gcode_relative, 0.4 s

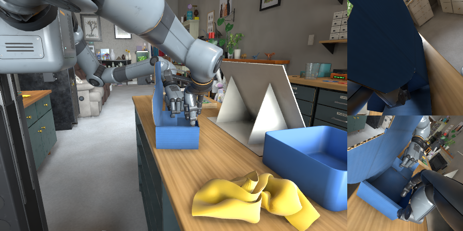R 473 -136 902, 0 9 -100, 24 97 9, 16, tips 13 18 123, 25 61 121, 6 40 84, -18 107 121. L 476 81 842, 1 -7 -100, -11 99 -8, 0, tips 17 -37 108, 24 -50 109, 6 -45 63, -14 -43 56. Base. Camera 249 -754 1096, 25 93 -27, 96 -27 -1

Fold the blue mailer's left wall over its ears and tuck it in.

T1 G91 G1 X-36.4 Y3.9 Z6.1 A-4.3 B-0.4 C-4.4 S38.8
T1 M100 (thumb) 1.1 0.5 0.1
T1 M100 (index) 0.2 5.4 1.0
T1 M100 (middle) 0.0 23.5 20.1
T2 G91 G1 X0.0 Y0.0 Z0.0 A0.0 B0.0 C0.0 S0.2
